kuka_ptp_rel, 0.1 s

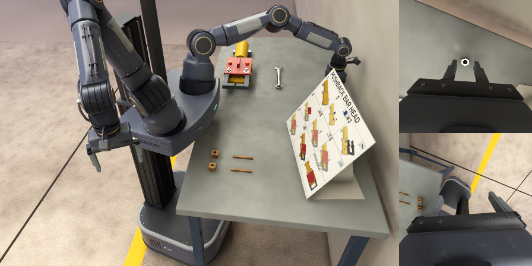R joints 26 -27 -35 126 -29 61 0, 99 -450 1075, 0 0 -100, -76 -65 0, 110. L joints 35 69 24 40 -43 68 16, 601 479 852, 0 0 -100, 48 -88 0, 40. Torso joints 592. Base. Camera 613 -903 1712, -36 67 -65, 90 42 -7

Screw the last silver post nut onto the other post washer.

L: PTP_REL {A1 -0.09, A2 0.64, A3 -0.10, A4 -0.65, A5 0.00, A6 0.02, A7 -0.38}
